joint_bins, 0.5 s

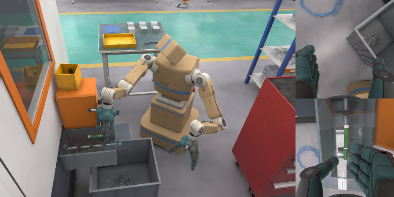R joints 99 21 48 15 -116 158, 821 -178 738, 20 -5 -98, -82 -56 -14, 33, tips 0 -31 180, 43 28 184, 14 28 184, -14 28 184, -43 28 184. L joints 42 45 110 50 -105 118, 634 319 533, 30 -11 -95, -2 -99 11, 156, tips 0 97 180, 43 -93 183, 14 -93 183, -14 -93 183, -43 -93 183. Torso joints 108. Camera 1598 481 1884, -68 -32 -66, -46 89 4

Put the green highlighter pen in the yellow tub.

131 129 116 130 131 128 50 128 129 128 128 127 128 128 127 128 128 127 128 128 127 128 128 128 128 128 128 128 255 128 128 128 128 128 128 128 128 128 128 128 128 128 128 128 128
